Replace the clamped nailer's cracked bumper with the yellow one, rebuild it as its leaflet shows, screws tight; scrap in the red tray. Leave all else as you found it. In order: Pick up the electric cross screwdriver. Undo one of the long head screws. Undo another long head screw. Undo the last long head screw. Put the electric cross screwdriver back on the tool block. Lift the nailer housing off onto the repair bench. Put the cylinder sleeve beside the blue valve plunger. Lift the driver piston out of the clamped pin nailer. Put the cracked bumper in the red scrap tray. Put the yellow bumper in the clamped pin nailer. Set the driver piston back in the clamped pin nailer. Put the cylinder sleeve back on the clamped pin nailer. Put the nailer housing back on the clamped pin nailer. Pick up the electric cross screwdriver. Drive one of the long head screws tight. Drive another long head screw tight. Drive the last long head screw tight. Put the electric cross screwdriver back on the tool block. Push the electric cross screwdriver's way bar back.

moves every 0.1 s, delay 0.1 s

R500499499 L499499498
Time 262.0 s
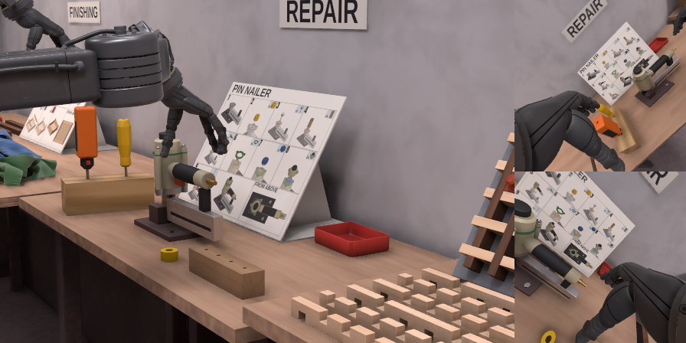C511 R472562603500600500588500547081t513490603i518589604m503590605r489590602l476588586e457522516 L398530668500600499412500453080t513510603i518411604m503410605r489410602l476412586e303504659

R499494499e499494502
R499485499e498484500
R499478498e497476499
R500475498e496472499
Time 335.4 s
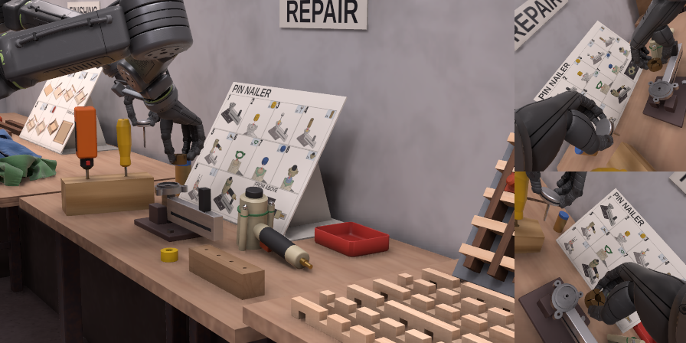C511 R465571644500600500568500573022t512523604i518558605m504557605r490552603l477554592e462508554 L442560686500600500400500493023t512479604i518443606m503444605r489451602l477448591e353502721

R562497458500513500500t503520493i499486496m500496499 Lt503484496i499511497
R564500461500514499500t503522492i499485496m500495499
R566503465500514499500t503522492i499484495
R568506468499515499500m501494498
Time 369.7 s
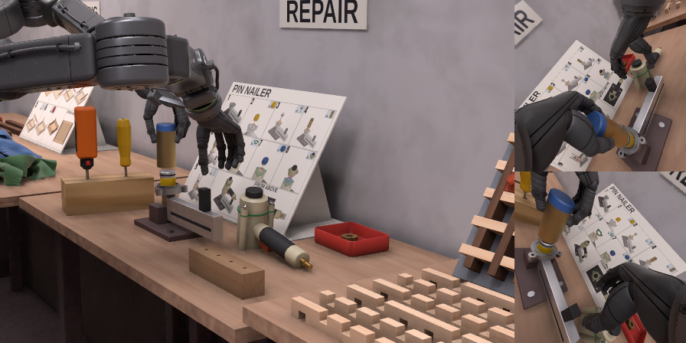C511 R481573623500600500550500587052t512507605i518571606m503571605r489572602l477573591e457517529 L457564651500600500401500490031t512483604i518440606m503440605r489447602l477445592e382497701

Lt501484496i500511497
L498499501i500511498
Lt501483496
Lt501481496
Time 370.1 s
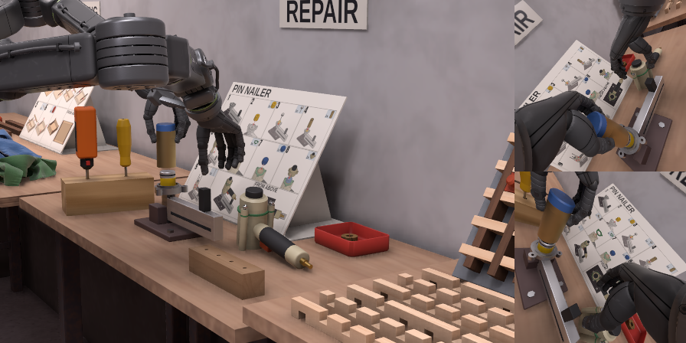C511 R481573623500600500550500587052t512507605i518571606m503571605r489572602l477573591e457517529 L457564651500600500401500490031t512483604i518440605m503440605r489447602l477445592e382497701

Lt501480495i499512497m501507498
hold
Lt501482496
hold
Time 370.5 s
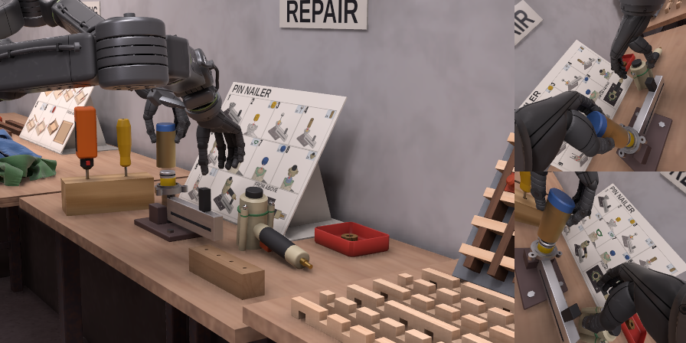C511 R481573623500600500550500587052t512507605i518571606m503571605r489572602l477573591e457517529 L457564652500600500401500490031t512483604i518440606m503440605r489447602l477445592e382497701

hold
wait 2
Lt502483496i499510497
hold
hold
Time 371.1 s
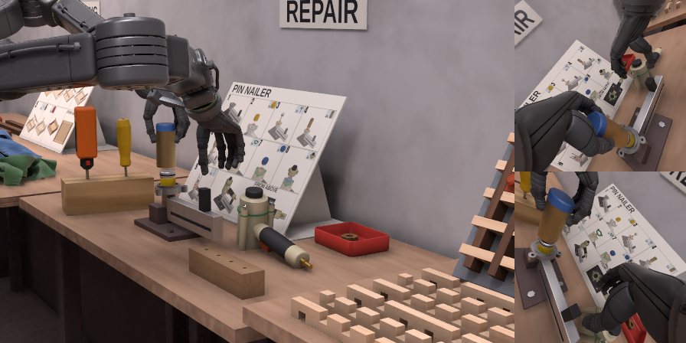C511 R481573623500600500550500587052t512507605i518571606m503571605r489572602l477573591e457517529 L457564652500600500401500490031t512484604i518440605m503440605r489447602l477445592e382497701

L500499500t502480495i499512497
L501500500t502477494i499513497m501508497
L501500500t502476494i499514497
L500501500
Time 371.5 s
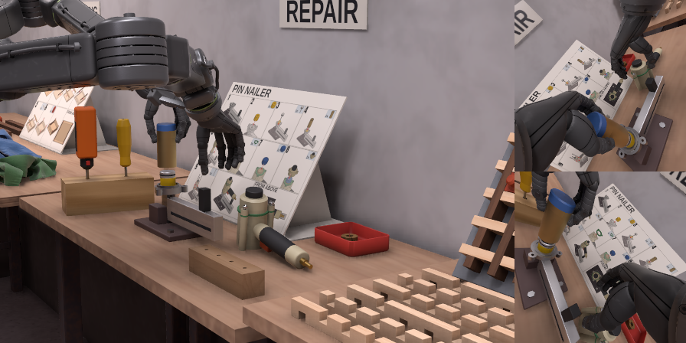C511 R481573623500600500550500587052t512507605i518571606m503571605r489572602l477573591e457517529 L457564652500600500401500490031t513483604i517440605m503440605r489447602l477445592e382497701

L499505500t502477494
L499510500t502479494
L499514500t501481495i500513497m500508498
L499516500t501483496i500512497
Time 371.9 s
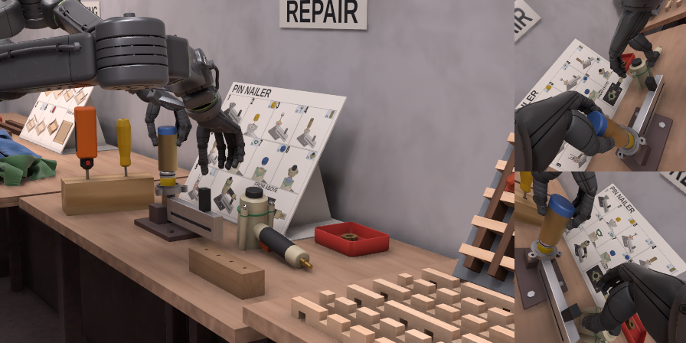C511 R481573623500600500550500587052t512507605i518571606m503571605r489572602l477573591e457517529 L457566651500600500401500490031t513483605i517440606m503439605r489447602l477445592e383498701

L499515500m500507498e505507499
L498513500t501484497i499511498e504505499
L498508501t501485497i499510498
Lm501506498
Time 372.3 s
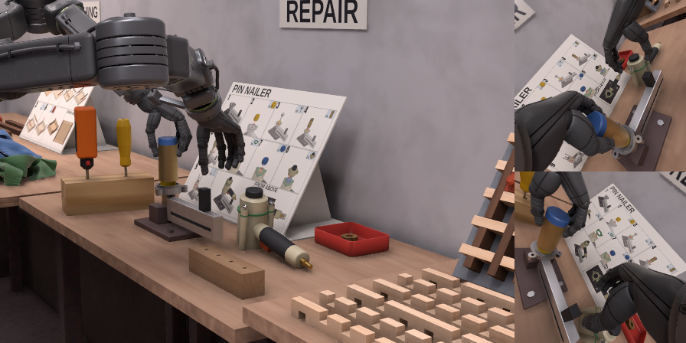C511 R481573623500600500550500587052t512507605i518571606m503571605r489572602l477573591e457517529 L457571651500600500401500490031t512483605i518440606m503440605r489447602l477445592e384500701

Lt501485497i499509498
Lt501486497
hold
Lt501487497
Lt501486497
Lt501484497i500510498
Lt501481496i500511497m500506498
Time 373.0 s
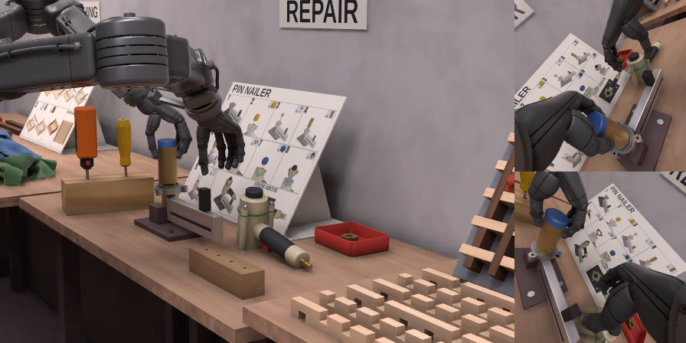C511 R481573623500600500550500587052t512507605i518571606m503571605r489572602l477573591e457517529 L457572652500600500401500490031t512484605i518440606m503440605r489447602l477445592e385501701

Lt501480495m500507498
hold
Lt502481495m501507498
hold
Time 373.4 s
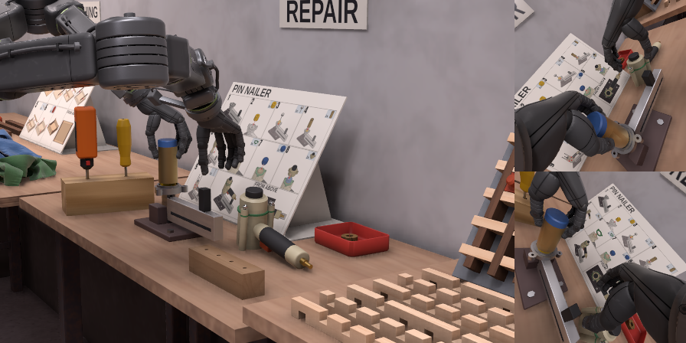C511 R481573623500600500550500587052t512507605i518571606m503571605r489572602l477573591e457517529 L457572652500600500401500490031t512483604i519440606m503440605r489447602l477445592e385501701

hold
L498500500
L498500499
hold
L499500500
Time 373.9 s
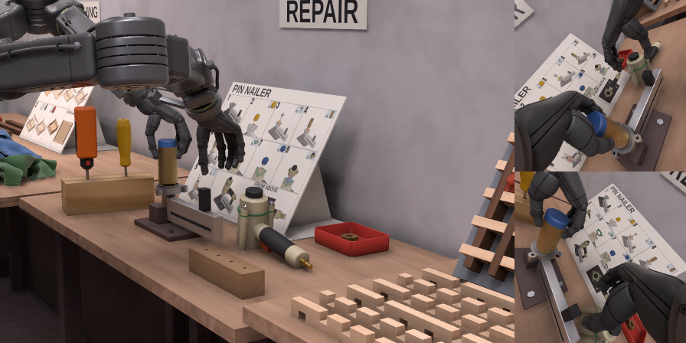C511 R481573623500600500550500587052t512507605i518571606m503571605r489572602l477573591e457517529 L457572652500600500401500490031t512483604i519440606m503440605r489447602l477445592e385501701

L499501500
L499503500
L498505500t502481495i498512497
L498505500
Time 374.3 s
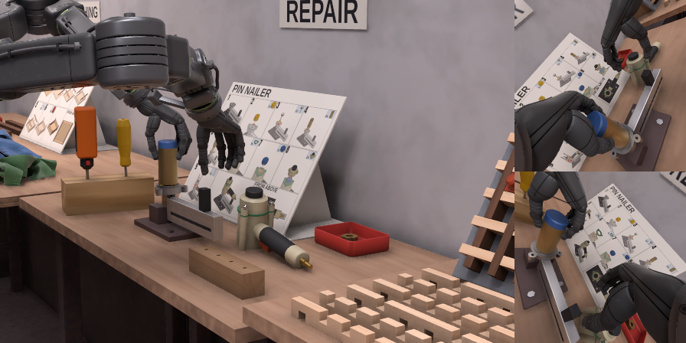C511 R481573623500600500550500587052t512507605i518571606m503571605r489572602l477573591e457517529 L457572651500600500401500490031t512483604i519440606m503440605r489447602l477445592e385501701

hold
Lt503479495
Li500513497m500508498
hold
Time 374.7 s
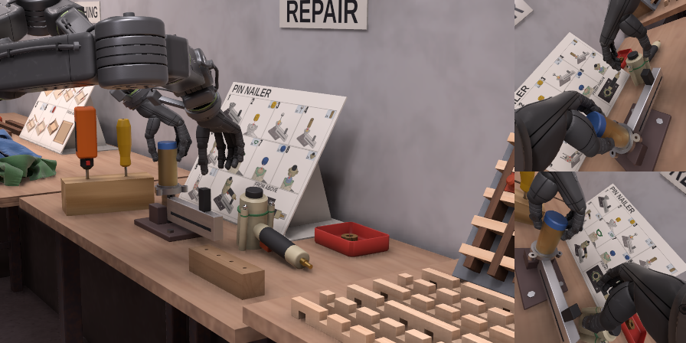C511 R481573623500600500550500587052t512507605i518571606m503571605r489572602l477573591e457517529 L457573651500600500401500490030t512483604i518440605m503440605r489447602l477445592e385502701

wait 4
L499497500t503481495i499512497
L499492500
hold
L499495500
L498499500
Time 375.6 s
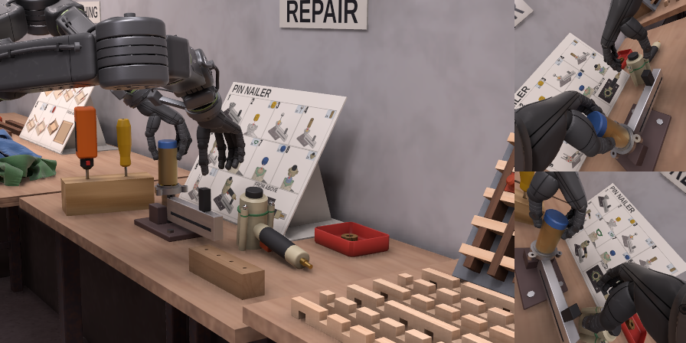C511 R482573623500600500550500587052t512507605i518571606m503571605r489572602l477573591e457517529 L457572651500600500401500490030t514483604i518440605m503440605r489447602l477445592e385501701

L498502500t500481496
hold
hold
hold
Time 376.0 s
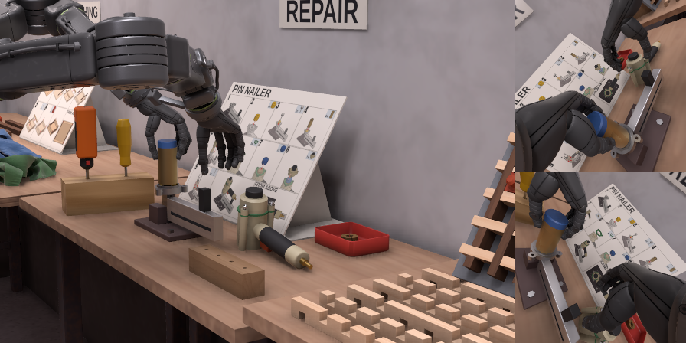C511 R481573623500600500550500587052t512507605i518571606m503571605r489572602l477573591e457517529 L457572651500600500401500490031t513484604i518440605m503440605r489447602l477445592e385501701

Lt501482496i499511498m501507498
Lt501483497i499510498m501506498
Lt501484497
Lt501485497
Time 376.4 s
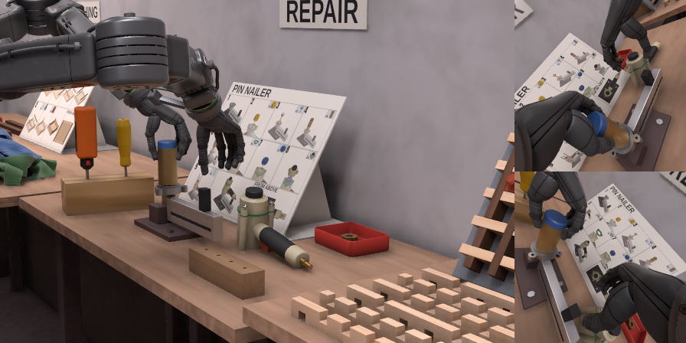C511 R481573623500600500550500587052t512507605i518571606m503571605r489572602l477573591e457517529 L457572651500600500401500490031t513484605i518440606m503440605r489447602l477445592e385501701

Lt501486497i499509498
Lm501505498
Lt501487497i499508498
hold
Lt501484497i499510498m500506498
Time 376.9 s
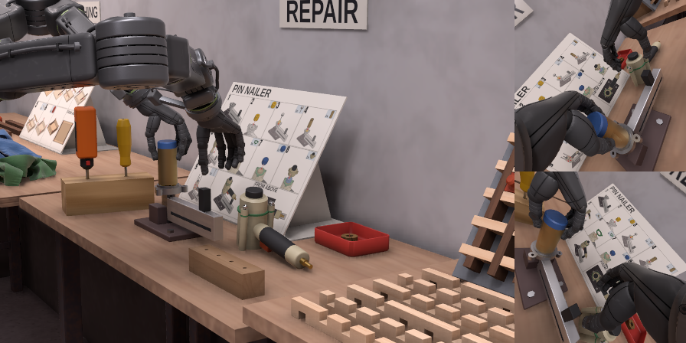C511 R481573623500600500550500587052t512507605i518571606m503571605r489572602l477573591e457517529 L457572651500600500401500490031t513484605i518440606m504440605r489447602l477445592e385501701

Lt502479495i499512497m500507498
Lt502476494i499513497m500508498
Lt502477494
L499499501t502478495
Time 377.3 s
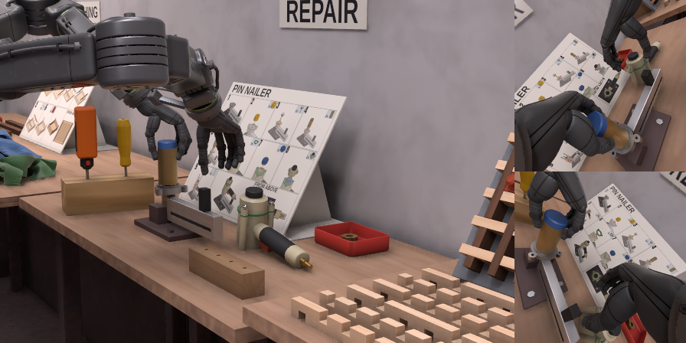C511 R481573623500600500550500587052t512507605i518571606m503571605r489572602l477573591e457517529 L457572651500600500401500490031t513483605i517440606m503440605r489447602l477445592e385501701

Lt501480495i500513497
Lt501482495i500512497m501507497
L498500500t501484496i500511497
L498501500t501485497i499510498m501506498
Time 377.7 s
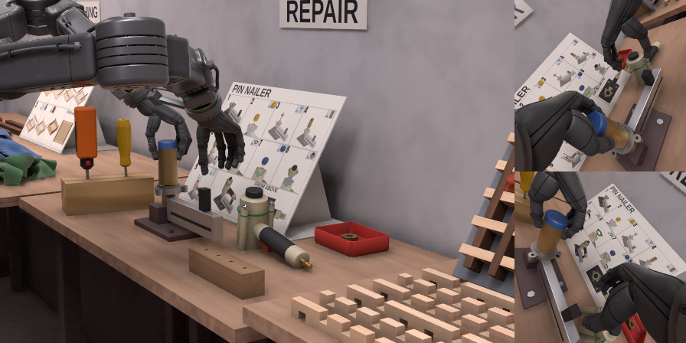C511 R481573623500600500550500587052t512507605i518571606m503571605r489572602l477573591e457517529 L457572652500600500401500490031t513483605i518440606m503440605r489447602l477445592e385501701

L498503500t501484497
L499503500t501480495i499511497m501507498
L499503500
hold
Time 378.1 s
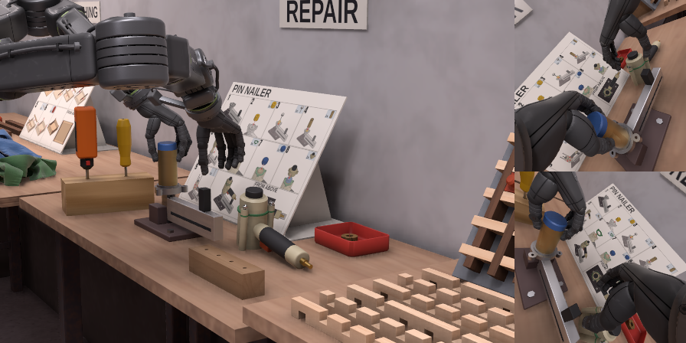C511 R481573623500600500550500587052t512507605i518571606m503571605r489572602l477573591e457517529 L457573651500600500401500490031t512484605i518440606m504440605r489447602l477445592e385502701

Lm500507498
hold
hold
R507498495500504500500 Lt501490498i500506499m500504499
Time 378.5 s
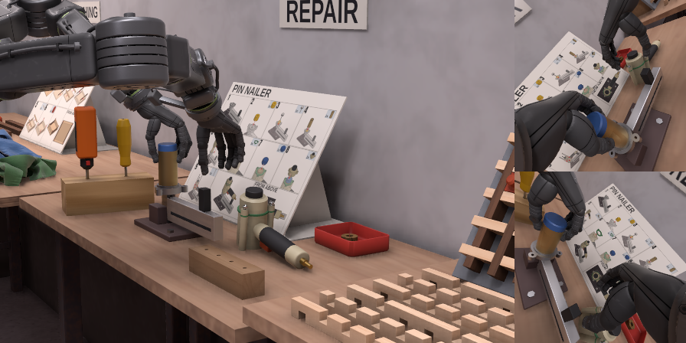C511 R481573623500600500550500587052t512507605i518571606m503571605r489572602l477573591e457517529 L457574651500600500401500490031t512484604i518440605m503440605r489447602l477445592e385502701

R516496489501507501500 L498498501t500501500i500501500m501500500
R525495482502513501500 Li500499500m501499500r500499500l500499500
R531494478503516501500 L499497500t500501500i500498500m500498500r500498500l500498500
R532496477503518501500 L499496500t500501500i500497500m500498500r500497500l500497500
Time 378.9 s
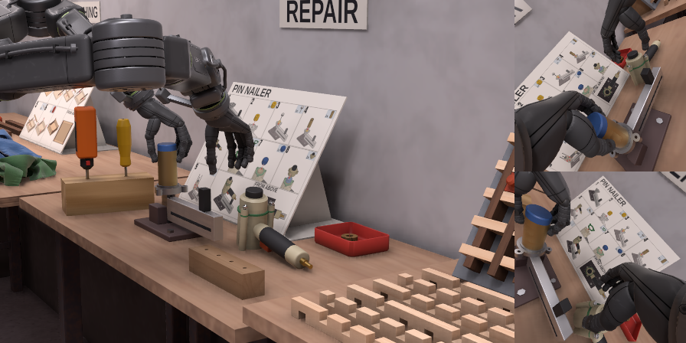C511 R487572619499600501557499582052t512507605i518571606m503571605r489572602l477573591e456518527 L457574652500600500401500490034t512486605i518439606m504439605r489446602l477445592e385502701

R531497478503518501500 L499494500t500502500i500497500m500497500r500496500l500496500
R528499480502517500500 L498490500t500507500i500492500m500492500r500489500l500487500
R526501482502516500500 L498484501t500511500i500488500m500487500r500483500l499483500
R524504483501515500500 L498476500t500510500i500488500m500488500l500485499e494486498
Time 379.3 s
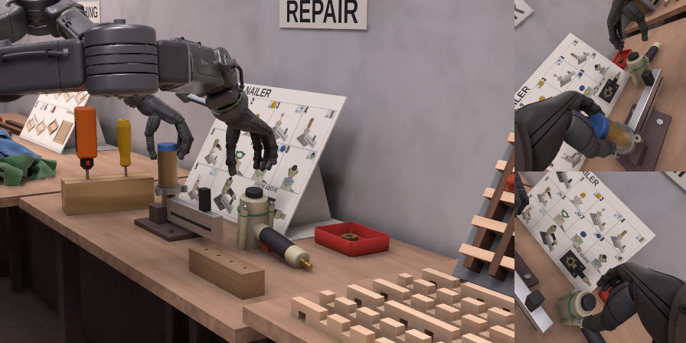C511 R497571612498600505572498569052t512507605i518571606m503571605r489572602l477573591e454519523 L457572651500600500401500490044t512490605i518433606m504433606r489439602l477436592e385501701

R521508485501513500500e500501499 L499471500r500487500l501492499e493484497
R515512489501510500500e501501501 L498471501r500493500e493485498
R509515493501506500500 L497474502500502500500e491488501
R503514497 L489476508500506500500l500499500
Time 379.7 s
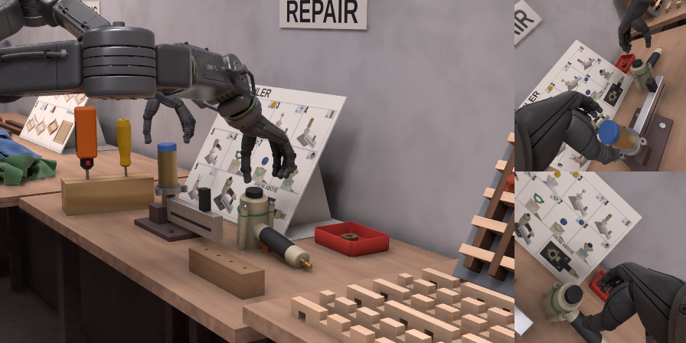C511 R504574607499600507581497558052t512507605i518571606m503571605r489572602l477573591e454520522 L457563652500600500401500490062t512498605i518423606m504423605r489423602l477424591e383497701

R500512499 L481477513500512500500
R499507500500501500500 L473477519500517500500l500498500
L469478522500521500500
L468480523500524500500
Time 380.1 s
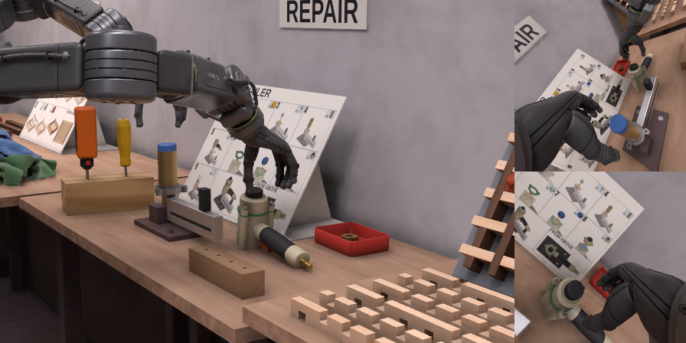C511 R504578607499600507582497557052t512507605i518571606m503571605r489572602l477573591e454521522 L452556656500600500400500503062t512498605i518423606m504423605r489423602l477423591e375494706

L468482523500525501500
L469484523500525501500
L470485522500525501500
L471487521500525501500
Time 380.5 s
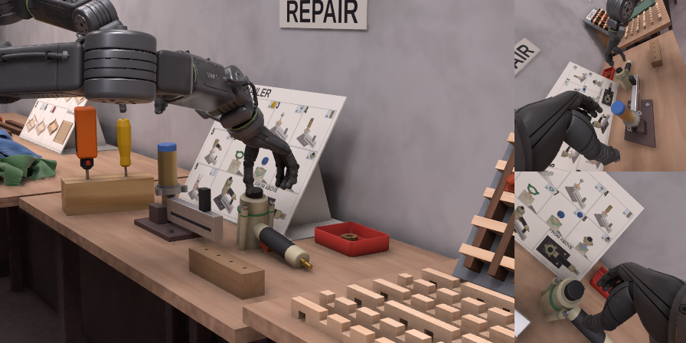C511 R505578607499600507582497556052t512507605i518571606m503571605r489572602l477573591e454522522 L442550663500600500404500529062t512498605i518423606m504423605r489423602l477424591e362497715

L471487520499525500500e470517516
L472488520499525500500e472517514
L472488521499525501500
L471489521500525501500
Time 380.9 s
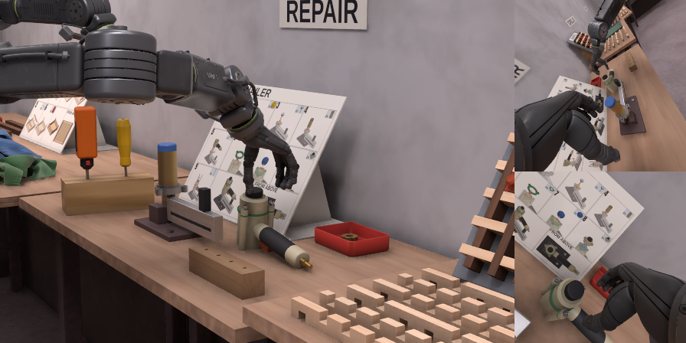C511 R504578607499600507582497557052t512507605i518571606m503571605r489572602l477573591e454522522 L433546670501600500416501554062t512498605i518423606m504423605r489423602l477424591e351502721

L471490521500525501500
L470490521500525500500
L470491521500524500500
L471492521500523501500
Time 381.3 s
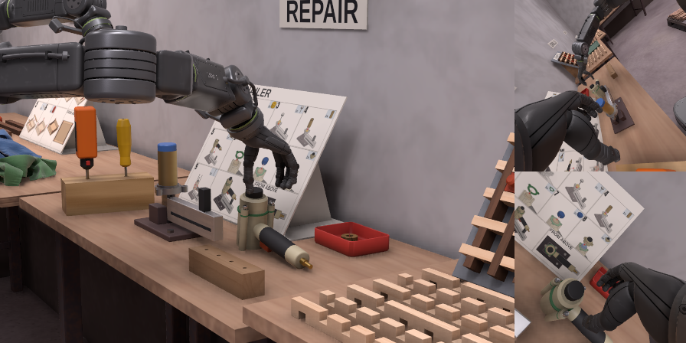C511 R504578607499600507582497557052t512507605i518571606m503571605r489572602l477573591e454522522 L425542677501600500434500575062t512498605i518423606m504423605r489423602l477424591e344507725

L472494520500521501500
L473495519500519501500e488505502
L474497518500517501500
L476500517500515501500
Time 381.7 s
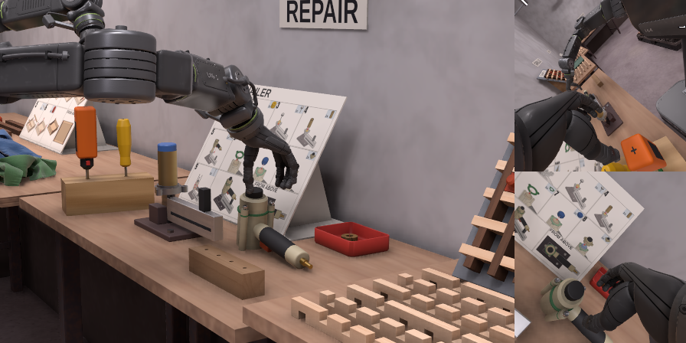C511 R504578607499600507582497557052t512507605i518571606m503571605r489572602l477573591e454522523 L416540684501600500453500588062t512498605i518423606m504423605r489423602l477424591e338511726

L478504515500513501500
L483509512500511501500
L488513508500508501500
L493514504
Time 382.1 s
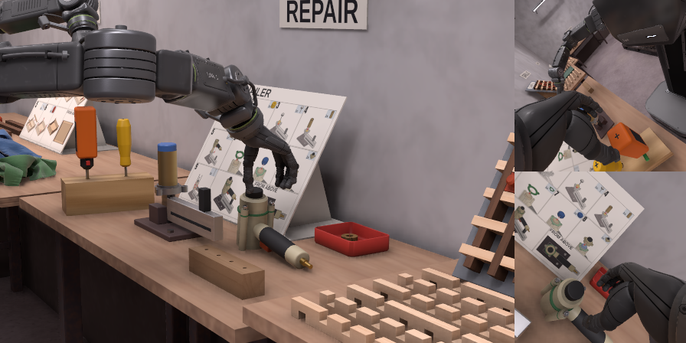C511 R504578607499600507582497557052t512507605i518571606m503571605r489572602l477573591e454522523 L410542688500600500466500594062t512498605i518423606m504423605r489423602l477424591e334513727

L496511502
L498507500
hold
hold
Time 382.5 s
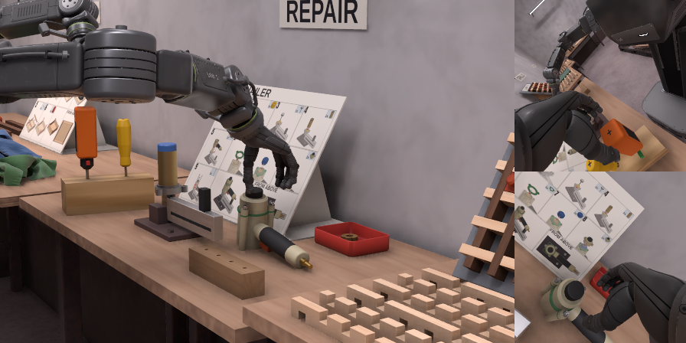C511 R504578607499600507582497557052t512507605i518571606m503571605r489572602l477573591e454522523 L409545689500600500469500595062t512498605i518423606m504423605r489423602l477424591e333515727

hold
L499500500
hold
hold
L500500499
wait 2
L499500500
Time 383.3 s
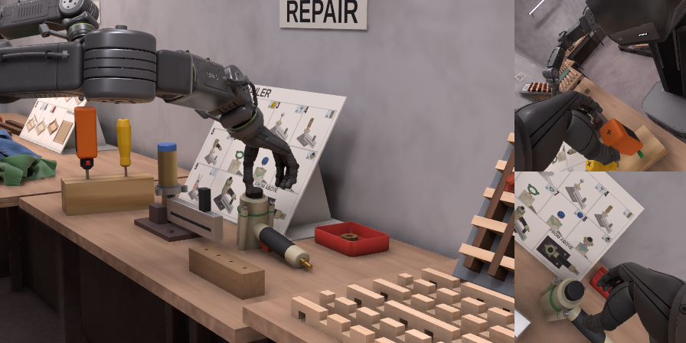C511 R504578607499600507582497557052t512507605i518571606m503571605r489572602l477573591e454522523 L409546689499600500469500595062t512498605i518423606m504423605r489423602l477424591e333515727

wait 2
R500509499
R500520499501501500500
R500533499
R499542499
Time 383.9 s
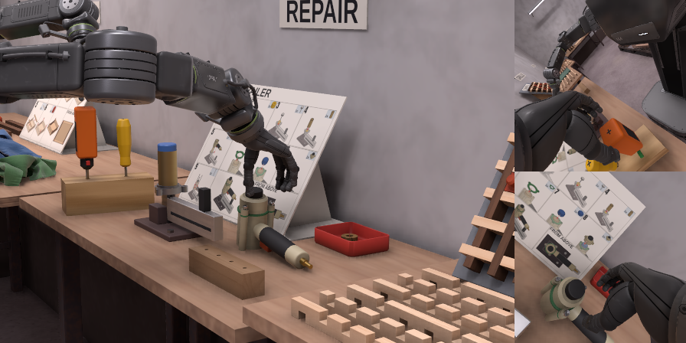C511 R505581607499600507583497556052t512507605i518571606m503571605r489572602l477573591e454522523 L409546689499600500469500595062t512498605i518423606m504423605r489423602l477424591e333515727

R499543499
R499540499e505510510
R499530500
R499522500
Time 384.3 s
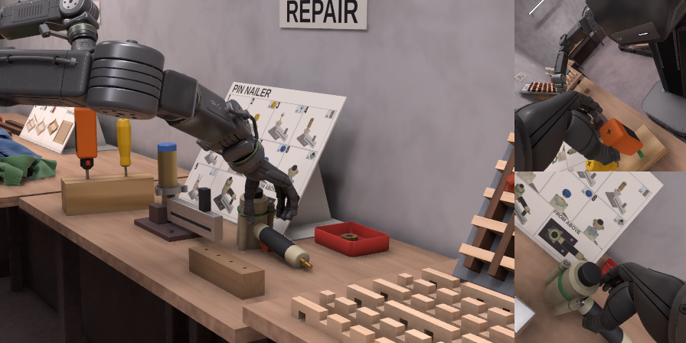C511 R505594607498600508583497556052t512507605i518571606m503571605r489572602l477573591e456526525 L409546689499600500469500595062t512498605i518423606m504423605r489423602l477424591e333515727

R499512499
hold
hold
hold
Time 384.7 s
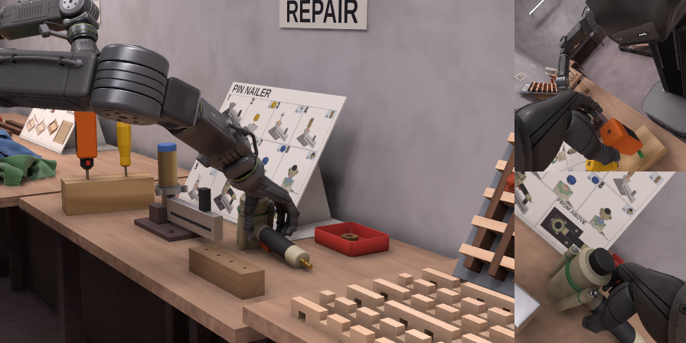C511 R505600606499600508583497556052t512507605i518571606m503571605r489572602l477573591e457528526 L409546689499600500469500595062t512498605i518423606m504423605r489423602l477424591e333515727

hold
R499499500t500506500i499496500m500494500r500494500l500494500
Rt500511500i499490500m500489500r500489500l500488500
Rt500512500i500489500m500488500r500488500l500488500
Rt500511500i500488500m500488500r500488500l500488500
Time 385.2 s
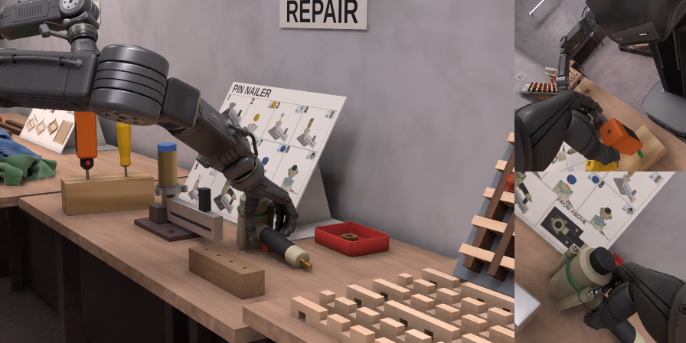C511 R505600606499600508583497556038t512514605i517565606m503564605r489565602l477565592e457528526 L409546689499600500469500595062t512498605i518423606m504423605r489423602l477424591e333515727

Rt500511500i500493500m500495500l500495500
Rt500498500i500493500m500499500l500495500
Rt502516495i500491497m500495498l500496500
Rt504532486i499482493m500490496r500496499
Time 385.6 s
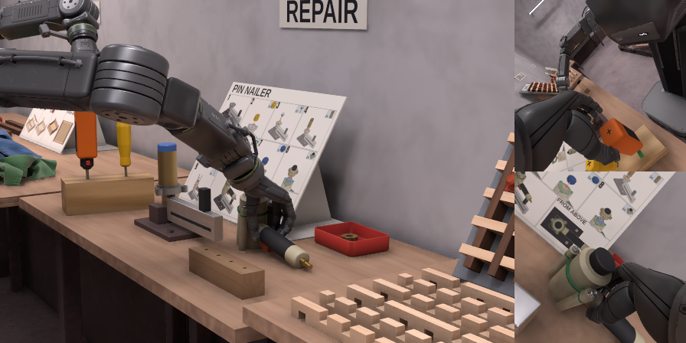C511 R505600607499600508583497556028t512517605i518557606m503558606r489557602l477557592e457528526 L409546689499600500469500595062t512498605i518423606m504423605r489423602l477424591e333515727

Rt506545476i499477490m500487495r501494498
Rt505543477
Rt504539481l500499500
Rt502535484i500479492m501488496
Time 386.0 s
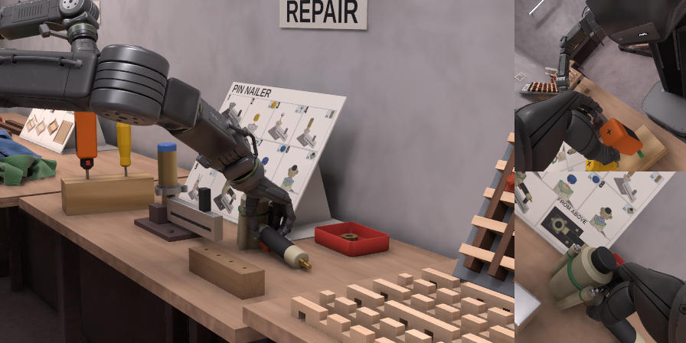C511 R505600606499600508583497556024t514521604i517557605m503557605r490556602l477554592e457528526 L409546689499600500469500595062t512498605i518423606m504423605r489423602l477424591e333515727

Rt502534485i500479493r500495499l500499500
Rt501530488i499482494m501490497r500496499
Rt500529489i498483495m501491497
Rt500527490i498484495
R499498500t499526491
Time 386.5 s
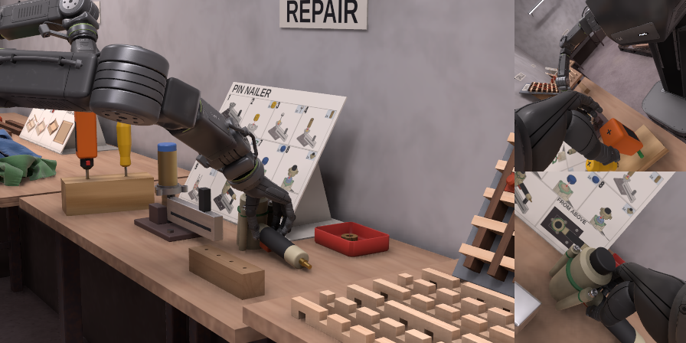C511 R505600606499600508583497556024t514520604i517557606m503557605r489556602l477553592e457528526 L409546689499600500469500595062t512498605i518423606m504423605r489423602l477424591e333515727

R499491500t499525491i500485495m500491497
R499482500
R499472500t500528490i500484495
R497464501499500500500t501533486i500482493m501490496r501495498
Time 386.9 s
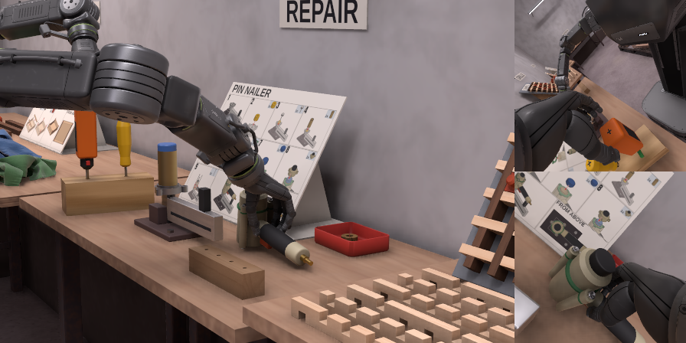C511 R505597607499600508583497556025t513520604i517557606m503557605r489556602l477552592e456527526 L409546689499600500469500595062t512498605i518423606m504423605r489423602l477424591e333515727

R491452506498500499500t502537483i500479492m501488496r501494498
R484443513497499499500t503538482i499478492
R476438520497499498500t503539481m500488495e501476506
R469438525496499498500i498479492r500494498
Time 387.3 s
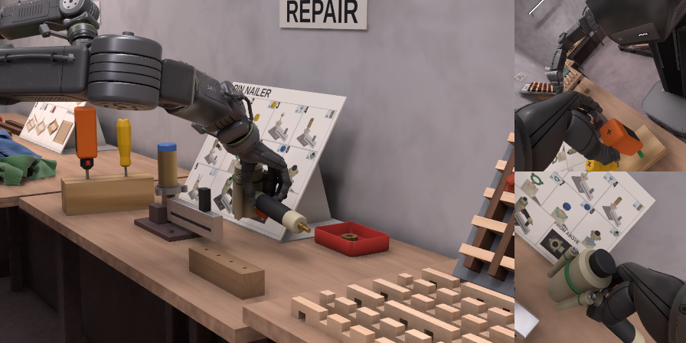C511 R502583609499600506583497556024t513520604i517556605m504557606r490557602l477552592e455523524 L409546689499600500469500595062t512498605i518423606m504423605r489423602l477424591e333515727

R463441530495499498500t502537482
R458445534495499498500t502536483i501479492r500495499
R455451537495499498500t502535484i501480492m501489496
R454456538495499498500t501534485i500480493
